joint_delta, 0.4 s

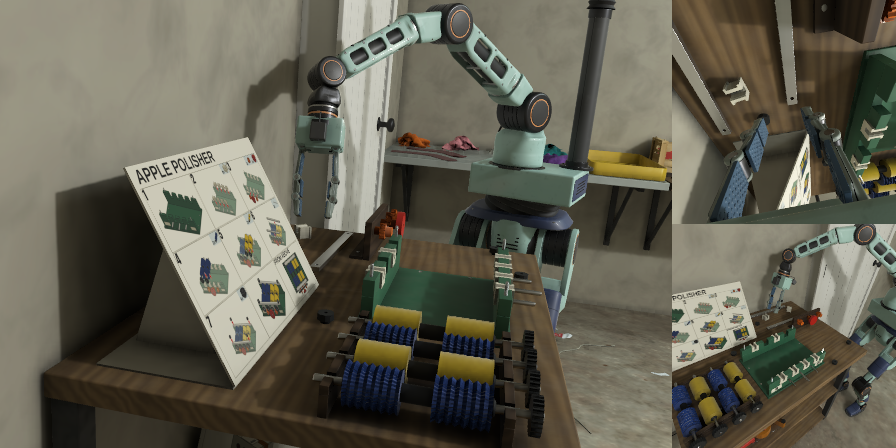R joints 26 52 0 66 21 51 -61, 689 -233 120, 33 16 -93, -40 92 2, 50. Torso joints 365. Base. Camera 1805 445 400, -85 -47 -23, -50 86 7

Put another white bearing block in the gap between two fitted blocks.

R607584554430530495363500 B500500500
